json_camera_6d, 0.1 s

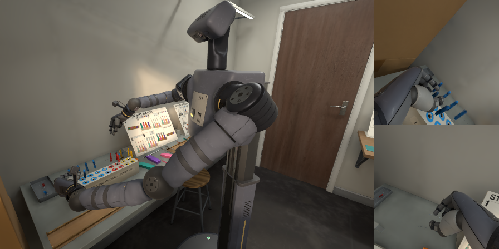R -449 47 1033, -28 96 -2, -77 -21 60, 5, tips 15 32 125, 15 61 125, 7 43 74, -10 40 66, -21 39 59. L -501 218 759, -17 -17 97, 99 -6 16, 6, tips 15 -32 125, 16 -61 126, 6 -44 74, -10 -41 65, -21 -40 59. Base. Camera 603, 1 -95 -32
{"right": {"position": [-0.449, 0.047, 1.033], "rotation": [-0.568, -0.184, -0.802, -0.774, -0.211, 0.597], "gripper": 0.005, "thumb": [0.015, 0.032, 0.125], "index": [0.015, 0.061, 0.125], "middle": [0.007, 0.043, 0.074], "ring": [-0.010, 0.040, 0.066], "little": [-0.021, 0.039, 0.059]}, "left": {"position": [-0.501, 0.218, 0.759], "rotation": [-0.027, -0.984, -0.178, 0.985, -0.056, 0.163], "gripper": 0.006, "thumb": [0.015, -0.032, 0.125], "index": [0.016, -0.061, 0.126], "middle": [0.006, -0.044, 0.074], "ring": [-0.010, -0.041, 0.065], "little": [-0.021, -0.040, 0.059]}, "base": [0.000, 0.000, 0.000]}

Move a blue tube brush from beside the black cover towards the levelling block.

{"right": {"position": [-0.449, 0.047, 1.033], "rotation": [-0.568, -0.184, -0.802, -0.774, -0.211, 0.597], "gripper": 0.006, "thumb": [0.015, 0.032, 0.125], "index": [0.015, 0.062, 0.125], "middle": [0.007, 0.043, 0.074], "ring": [-0.010, 0.040, 0.065], "little": [-0.021, 0.039, 0.060]}, "left": {"position": [-0.499, 0.211, 0.751], "rotation": [-0.009, -0.986, -0.169, 0.987, -0.036, 0.156], "gripper": 0.005, "thumb": [0.015, -0.033, 0.125], "index": [0.016, -0.061, 0.126], "middle": [0.006, -0.044, 0.074], "ring": [-0.010, -0.040, 0.066], "little": [-0.021, -0.039, 0.059]}, "base": [0.000, 0.000, 0.000]}
